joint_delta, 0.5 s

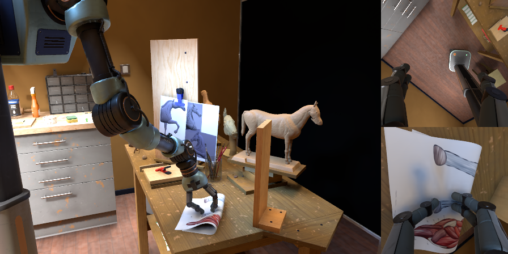R joints -15 23 75 2 -52 73, 317 -486 803, 15 -34 -93, 37 -85 37, 23, tips 0 -19 144, 12 21 146, -12 20 146. L joints 14 125 137 -55 75 -52, 314 327 1377, 0 0 -100, 0 -100 0, 126, tips 0 75 145, 12 -74 147, -12 -74 147. Torso joints 939. Camera -561 -846 1353, 87 42 -25, 43 -90 -1

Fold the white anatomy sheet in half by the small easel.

R531529454612494429515t500491502i500506501m500507501 L495512499507490495500
